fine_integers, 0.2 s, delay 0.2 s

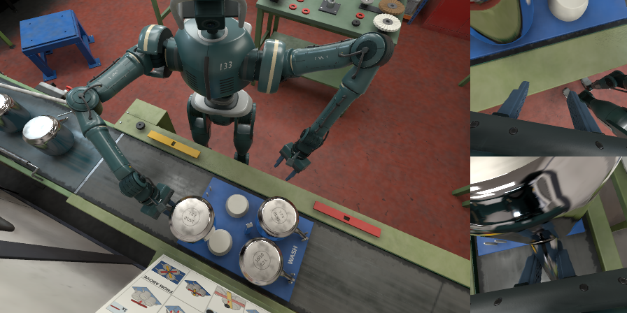R 569 -48 112, 13 48 -87, 96 -28 -1, 21. L 325 330 88, 27 -28 -92, -70 -71 1, 62. Base. Camera 717 193 965, -43 -7 -90, -17 98 1
56870,-4847,11222,-22118,-16558,-5736,2062,32503,33001,8782,27173,-11088,5389,6162,0,0,0

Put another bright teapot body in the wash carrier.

60500,2360,9345,-21913,-16650,-5930,20,32471,32973,8795,27159,-11086,5401,6162,-2,1,0
